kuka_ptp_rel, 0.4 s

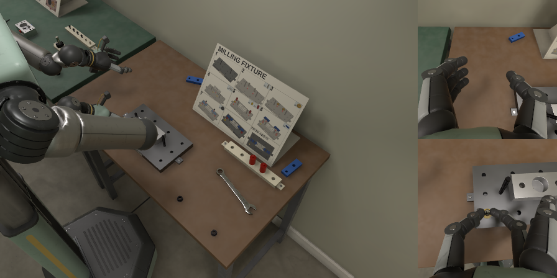R joints 49 -4 -128 100 57 -98 151, 336 125 68, 64 7 -77, 20 -98 7, 7, tips 0 -13 145, 23 95 136, 0 11 147, -23 90 138. L joints -6 58 -51 135 54 -61 116, 451 293 171, 75 14 -64, 15 -99 -4, 72, tips 0 45 145, 23 -44 147, 0 -44 147, -23 -44 147. Torso joints 934. Base. Camera 138 -819 1158, 33 49 -81, 83 -55 0

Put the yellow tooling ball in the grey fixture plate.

R: PTP_REL {A1 -1.15, A2 0.65, A3 0.56, A4 -0.67, A5 -0.05, A6 1.27, A7 -0.69}
R: GRIP(0.0)
L: PTP_REL {A1 -0.01, A2 0.07, A3 0.03, A4 -0.02, A5 -0.15, A6 0.01, A7 0.19}
L: GRIP(72.2)
